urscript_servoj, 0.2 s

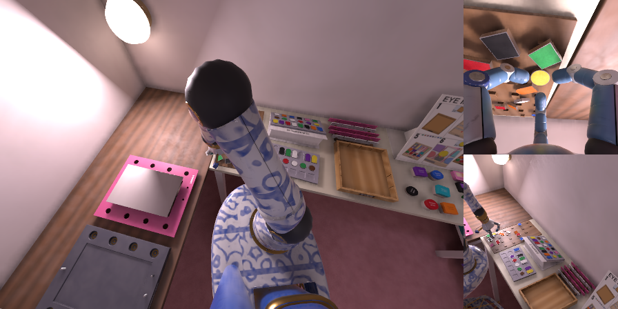R joints -49 31 -19 131 -39 8 24, 427 155 19, 32 -10 -94, 65 75 14, 36, tips 0 -26 132, 23 13 132, -23 13 132. Torso joints 474. Base. Camera 5 145 720, 49 -4 -87, -9 -100 0
servoj([-0.8628, 0.5408, -0.3389, 2.2923, -0.6732, 0.1467, 0.4121])
rq_move(190)
set_thumb([0.000, -0.026, 0.132])
set_index([0.023, 0.013, 0.132])
set_middle([-0.023, 0.013, 0.132])
set_torso([0.474])
set_base([0.000, 0.000, 0.0000])

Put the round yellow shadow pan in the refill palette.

servoj([-0.8686, 0.5671, -0.3521, 2.2877, -0.6768, 0.1225, 0.4173])
set_base([0.000, 0.000, 0.0006])
